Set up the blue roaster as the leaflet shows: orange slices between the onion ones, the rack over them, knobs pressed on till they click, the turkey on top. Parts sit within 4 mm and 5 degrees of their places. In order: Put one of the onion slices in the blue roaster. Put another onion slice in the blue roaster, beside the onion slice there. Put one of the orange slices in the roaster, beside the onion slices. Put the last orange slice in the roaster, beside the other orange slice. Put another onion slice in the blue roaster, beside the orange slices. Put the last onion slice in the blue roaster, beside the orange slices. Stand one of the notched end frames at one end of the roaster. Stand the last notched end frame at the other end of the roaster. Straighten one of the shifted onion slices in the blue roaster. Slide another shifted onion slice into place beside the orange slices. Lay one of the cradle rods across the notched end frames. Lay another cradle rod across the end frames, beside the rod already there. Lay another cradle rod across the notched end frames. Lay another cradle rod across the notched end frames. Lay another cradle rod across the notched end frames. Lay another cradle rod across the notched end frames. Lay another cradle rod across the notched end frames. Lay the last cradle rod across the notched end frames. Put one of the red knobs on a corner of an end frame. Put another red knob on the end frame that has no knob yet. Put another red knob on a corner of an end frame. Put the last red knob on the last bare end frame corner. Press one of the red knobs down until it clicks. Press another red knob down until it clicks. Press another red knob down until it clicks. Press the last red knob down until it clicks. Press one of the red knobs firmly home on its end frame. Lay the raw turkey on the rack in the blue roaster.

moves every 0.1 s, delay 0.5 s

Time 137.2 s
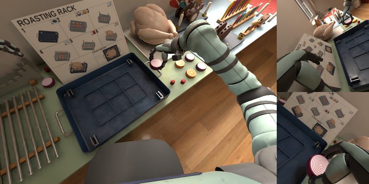C562 R523596337484598487434500575051t513508605i518571606m503572606e603582287 L402565307519598497444509418080t513510603i518411604m503410605e368557226 E494550

R461503465500486500500e469508508
R461503466500485500500
R461503466500485501500
R461503466500486501500
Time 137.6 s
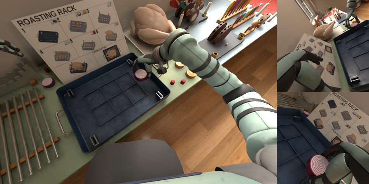C562 R505598322488598483419500559051t513508605i518571606m503572606e593585291 L402565307519598497444509418080t513510603i518411604m503410605e368557226 E494550

R461504466499486501500e461507502
R463508467499486501500e462510497
R469520472500488501500e469515490
R477530479500491501500e479519484
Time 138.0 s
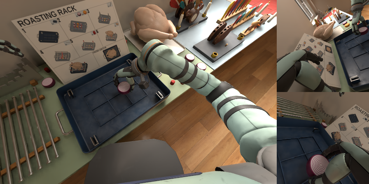C562 R487600307492598480408501539051t513508605i518571606m503572606e580588295 L402566307519598497444509418080t513510603i518411604m503410605e368557226 E494550

R488530488500495500500e490519483
R496524495e498515486
R500513498e501508492
R501504499e501503497
